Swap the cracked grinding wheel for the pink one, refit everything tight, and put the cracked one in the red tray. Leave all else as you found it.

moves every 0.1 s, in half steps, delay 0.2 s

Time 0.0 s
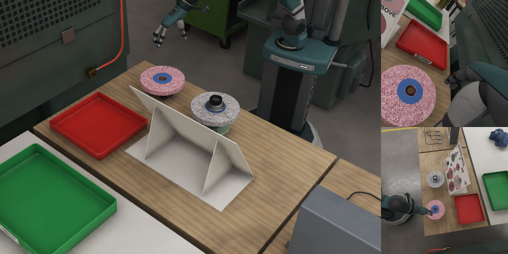C541 R492746660499600501412500452096t515488623i521606624m504606625e593687718

hold
B501500494
B504500479
R499500501 B508500460
B511500448
R499500501 B511500448
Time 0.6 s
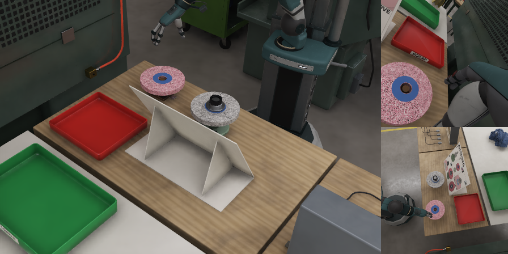C541 R486746667499600501410500457096t515488623i521606624m504606625e591687719

B509500459
B505500477
R501500498
hold
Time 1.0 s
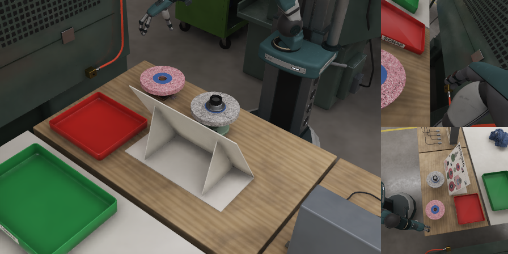C541 R476746681500600501405500468096t515488623i521606624m504606625e587687721

hold
R500500500
hold
hold
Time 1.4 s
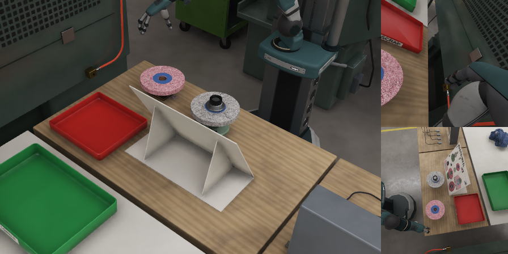C541 R476746681500600501405500468096t515488623i521606624m504606625e586687721

hold
R512500482498498499500t500503501i500497501m500496500
R526500462497496500500t500512501i500488501m500488500
R537500442494494501500m500488500
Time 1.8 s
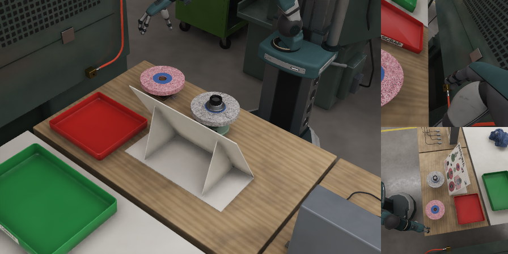C541 R476746680500600500405500468096t515488623i521605624m504605625e586687721

R544500430493494499500t500512500i500489500m500488500
R552500416493492497500t500511500i500489500m500488500
R557502410493492497500t500504500i500497500m500498500
R559500404491490498500t501518500i500489500m500494500
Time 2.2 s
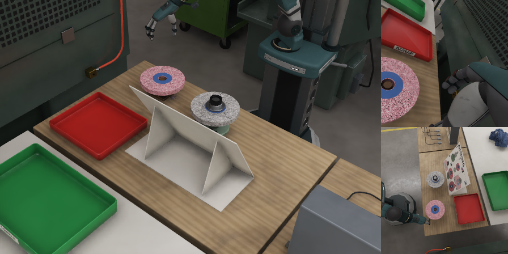C541 R485746666501600496407499463070t515504624i521589626m504589625e591685718

R559500404491490498500t500504500i500498500m500498500
R561500403493490497500t501518498i500489499m500492499
R561502403491490495500t499496500i500501500m500498500
R561502403491490495500i500502500
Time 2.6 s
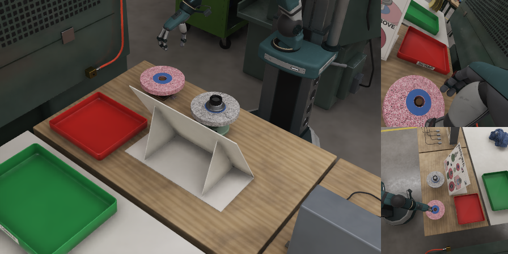C541 R496746650502600492409498458054t516514625i521582626m504585625e594684716

R561502405491490495500
R561500405491490495500t500496500
R559500404491492495500
R559500404492492494500
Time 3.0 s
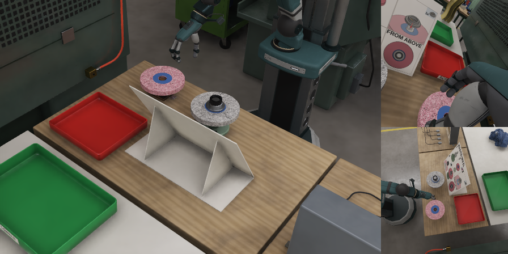C541 R510746628506599486413499451057t515511625i521583626m504583625e597685710

R561502405494490495500
R562502404494490495500
R561500405491492495500
R553502415492494494500
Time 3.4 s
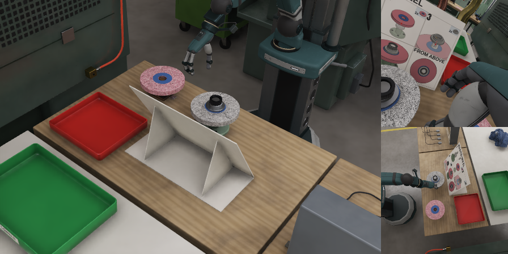C541 R521747611510598483416499446058t515510625i521583626m504583625e597687705

R548500425494494495500
R539500439495496496500
R532500454495496496500
R517500475
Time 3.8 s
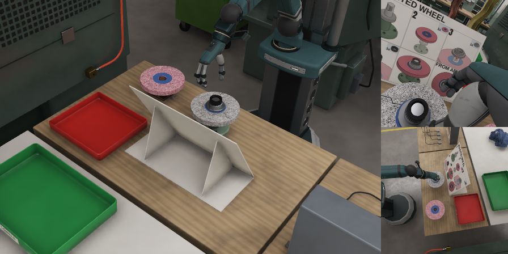C541 R531747595515597479418500442058t515510625i521583626m504583625e597690698

R508500491
R501500498
hold
R500502500
R498514499
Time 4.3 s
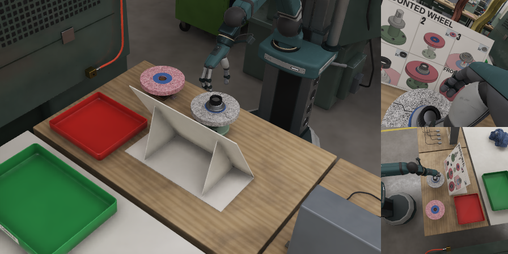C541 R534747590516596478419500442058t515510625i521583626m504583625e597691695

R500528497
R498544496
R498550496
R500546497
